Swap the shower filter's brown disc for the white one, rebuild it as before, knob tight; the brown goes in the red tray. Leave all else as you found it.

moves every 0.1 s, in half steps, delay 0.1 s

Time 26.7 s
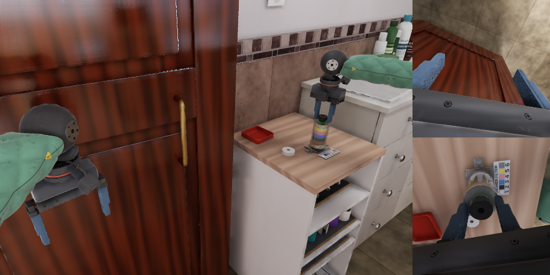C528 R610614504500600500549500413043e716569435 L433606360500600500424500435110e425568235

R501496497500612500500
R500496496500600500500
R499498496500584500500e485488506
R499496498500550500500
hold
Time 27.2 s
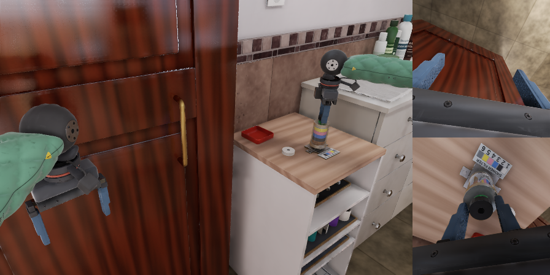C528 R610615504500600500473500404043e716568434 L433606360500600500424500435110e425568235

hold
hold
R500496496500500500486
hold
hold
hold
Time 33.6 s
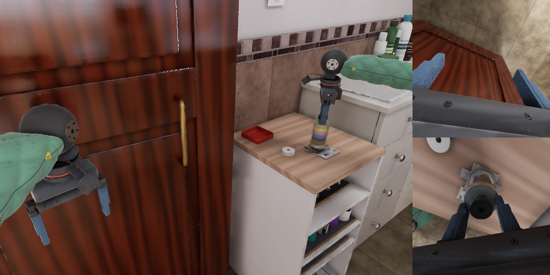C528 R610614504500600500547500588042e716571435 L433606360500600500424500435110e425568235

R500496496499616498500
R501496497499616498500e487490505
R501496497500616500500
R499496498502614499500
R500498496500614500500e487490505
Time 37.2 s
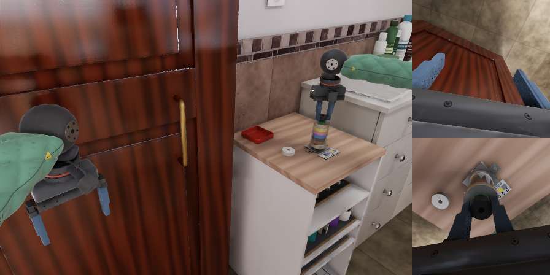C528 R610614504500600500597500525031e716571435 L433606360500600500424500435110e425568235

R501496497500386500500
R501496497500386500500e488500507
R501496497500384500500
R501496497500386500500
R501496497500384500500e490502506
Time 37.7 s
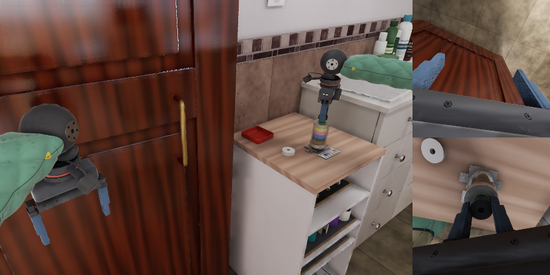C528 R610614504500600500530500595031e716572436 L433606360500600500424500435110e425568235

R501496497501384502500
R501496497500384500500
R501496497500386500500e488500507
R501496497500386500500
R501496497500388500500
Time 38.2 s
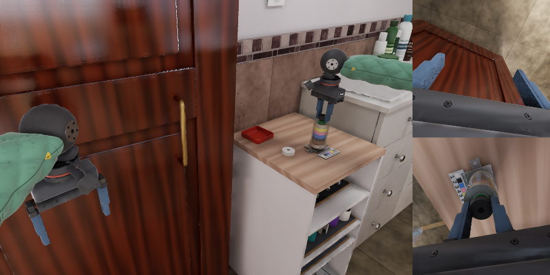C528 R610614504500600500435500576031e716573436 L433606360500600500424500435110e425568235

R501496497500384500500e488500507
R500496496500384500500
R500496496500384500500
R501496497500386500500e486500508
R501496497500388500500
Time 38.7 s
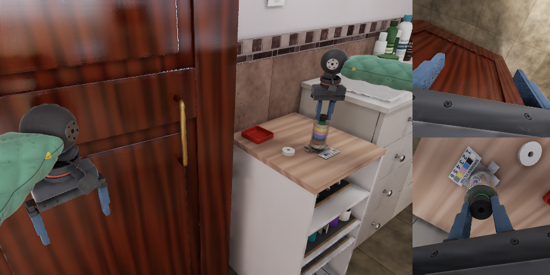C528 R610614504500600500401500484031e716575436 L433606360500600500424500435110e425568235

R501496497502400499500
R501496497502416499500e486498508
R501496497500450500500
R500496496500480500500
hold
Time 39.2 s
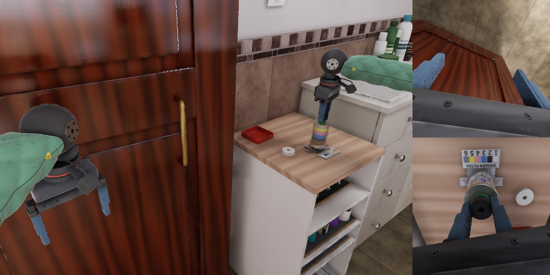C528 R610614504500600500434500425031e716575436 L433606360500600500424500435110e425568235

hold
R501496497500500500512
hold
hold
hold
R499496496500506500500
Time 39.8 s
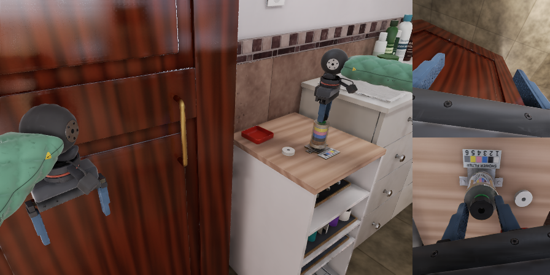C528 R610614504500600500435500424043e716575436 L433606360500600500424500435110e425568235

R499496496500532500500
R499494498499562498500
R499494498499588498500e485490506
R499496498500602500500
R500496496500608500500
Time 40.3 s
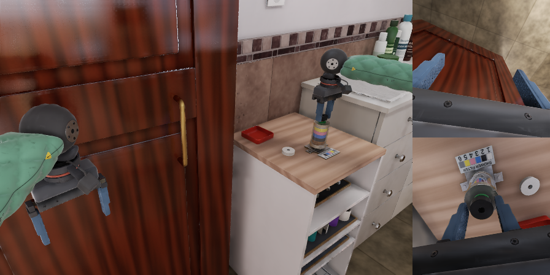C528 R610614504500600500407500463043e716574436 L433606360500600500424500435110e425568235

R500496496500610500500e489490504
R499496498500614500500
R499494498502612499500
R501496497500612500500e489492504
R500496496500610500500
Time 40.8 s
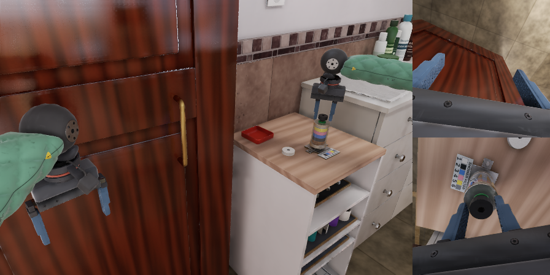C528 R610614504500600500417500556043e716573436 L433606360500600500424500435110e425568235

R499496496500612500500
R499498496500612500500e489492504
R499496498500610500500
R501494497500612500500
R501496497500614500500
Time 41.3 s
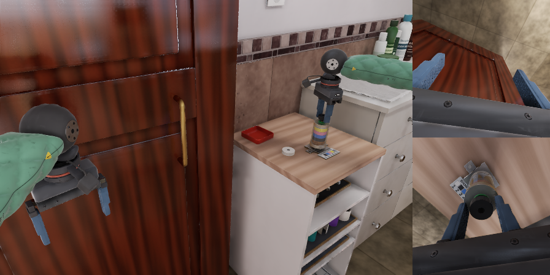C528 R610614504500600500491500600043e716572435 L433606360500600500424500435110e425568235

R501496497500612500500e487490505
R499496498500612500500
R499494496500612500500
R500498496499612498500e487490505
R501498497499614498500
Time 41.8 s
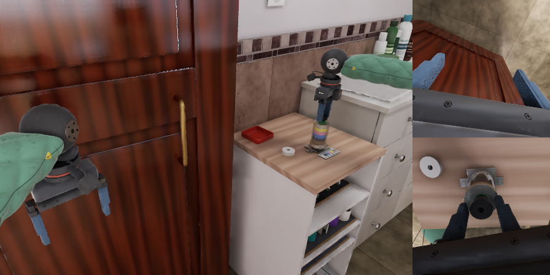C528 R610614504500600500584500555043e716571435 L433606360500600500424500435110e425568235

R499494498500614500500
R501496497500614500500e489492504
R501496497500610500500
R501496497499610498500
R499496496500598500500e485490506
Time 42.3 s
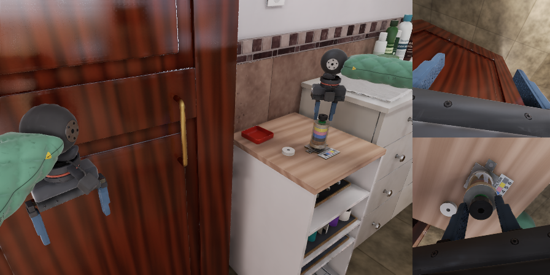C528 R610614504500600500595500469043e716570435 L433606360500600500424500435110e425568235

R499496496500580500500
R500494496502548499500
R501496497
hold
R499496498500500500500
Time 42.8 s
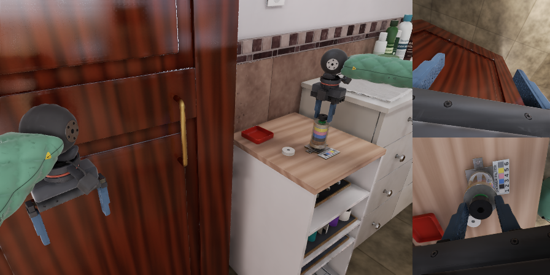C528 R610614504500600500563500422043e716569435 L433606360500600500424500435110e425568235

hold
R499496498500500500486
R501496497
hold
hold
R499496496500494500500
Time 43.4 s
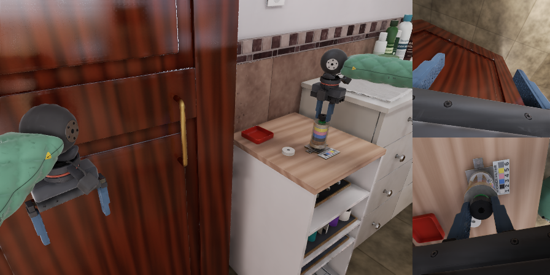C528 R610614504500600500563500422032e716569435 L433606360500600500424500435110e425568235

R499496496500470500495
R501494497500440500500
R501496497500412500500e488498507
R501496497500398500500
R500496496500390500500
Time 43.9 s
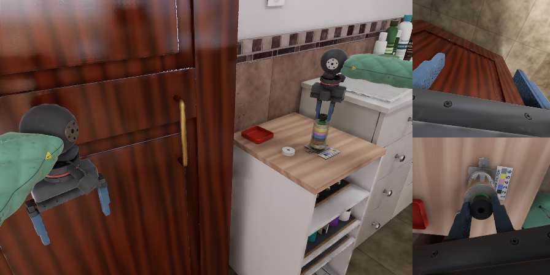C528 R610614504500600500587500450031e716570435 L433606360500600500424500435110e425568235

R501496497500388500500e488502507
R501496497500388500500
R499494496500388500500e486500508
R500496496501388502500
R501496497501390502500e488500507
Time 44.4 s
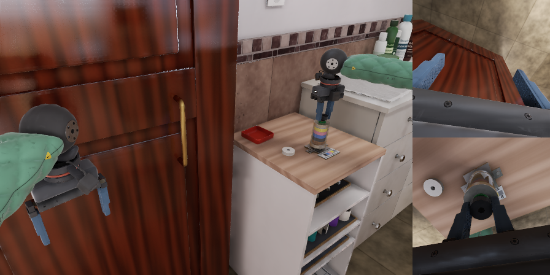C528 R610614504500600500585500553031e716572435 L433606360500600500424500435110e425568235

R501496497500388500500
R500494496502388499500e486498508
R499496496500388500500
R499496498500390500500e488500507
R501496497500390500500
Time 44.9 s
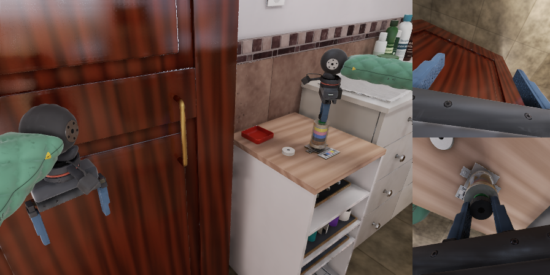C528 R610614504500600500503500600031e716573436 L433606360500600500424500435110e425568235

R501496497500388500500e486498508
R501494497500390500500
R499492498500390500500
R500494496500388500500e486500508
R500496496500388500500
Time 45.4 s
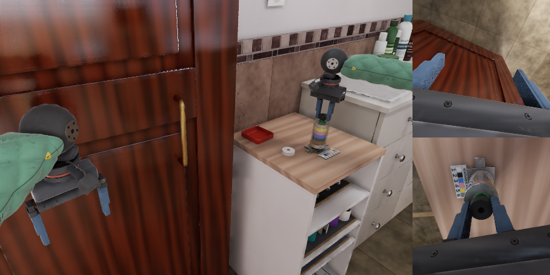C528 R610613504500600500425500566031e716574436 L433606360500600500424500435110e425568235

R499494496500388500500e486498508
R499494498500390500500
R499494498500388500500e486498508
R501496497501388502500
R501494497501402502500
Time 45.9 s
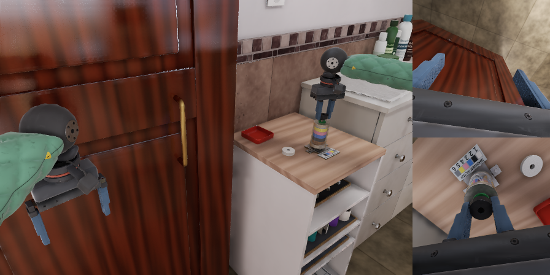C528 R610613504500600500407500464031e716575436 L433606360500600500424500435110e425568235

R501494497500418500500e486498508
R499494498502452499500
hold
R500496496
hold
